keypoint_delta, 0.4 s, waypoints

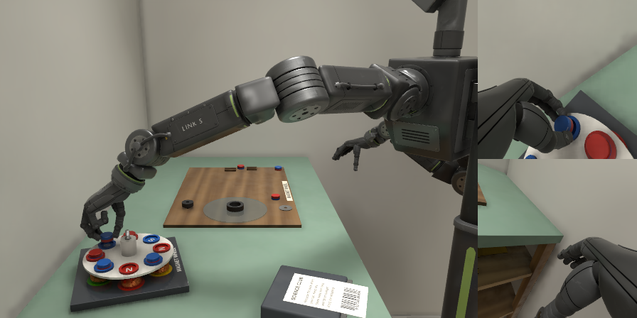R 387 417 1405, -35 93 -3, -58 -20 79, 81, tips 13 -10 103, 18 89 104, 3 90 105, -11 90 102, -24 88 86. L -268 360 728, 0 100 0, 99 0 12, 20, tips 12 -22 105, 20 -54 105, 5 -55 105, -9 -35 49, -18 -34 44. Base. Camera 430, 0 27 96, 100 1 0

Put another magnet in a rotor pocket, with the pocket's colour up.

R500500500 L501510500481501496513500500t501487497i499506498m500506498r500501502l500500501 B500500500
